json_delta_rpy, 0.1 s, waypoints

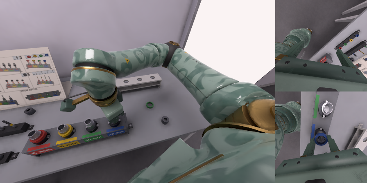R 360 -66 1002, 13 -1 -99, 99 8 13, 41. L 313 401 1113, 0 1 -100, 98 19 0, 110. Base. Head -34 46. Camera 159 -45 1311, 58 -39 -72, -56 -83 0

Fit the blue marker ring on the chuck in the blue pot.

{"right": {"position": {"x": 0.0, "y": 0.0, "z": -14.0}, "rotation": {"roll": -0.1, "pitch": -0.1, "yaw": 0.0}, "grip": 0.28}, "left": {"position": {"x": 0.7, "y": 0.1, "z": 0.5}}, "base": {"forward": -0.3, "left": -0.1, "turn_left": -0.1}, "head": {"pan": 0.2, "tilt": 0.1}}
